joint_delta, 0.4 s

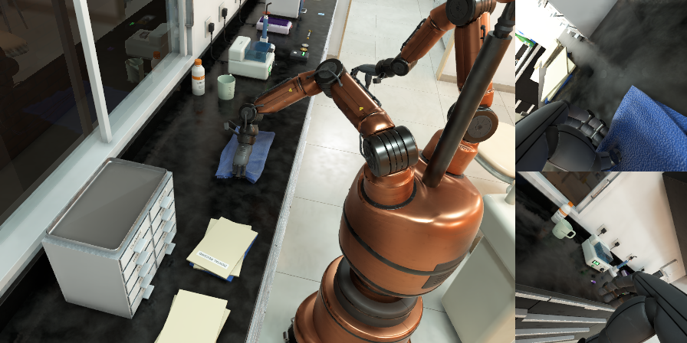R joints -52 30 -59 135 -22 -27 19, 477 -158 234, 25 3 -97, 96 8 26, 68, tips 13 -1 105, 18 79 106, 3 79 105, -10 80 102. L joints -19 85 -69 84 31 53 104, 453 368 14, 7 -6 -100, 72 -69 10, 16, tips 13 -24 104, 17 -54 105, 4 -51 105, -10 -48 102. Torso joints 234. Camera -475 951 964, 62 -44 -65, -53 -85 8

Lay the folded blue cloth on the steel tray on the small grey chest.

R501501501499500501501501t500500500i500500500m500500500r500500500 L501506501487500508508484t500495501i500509500m500508500r500509500
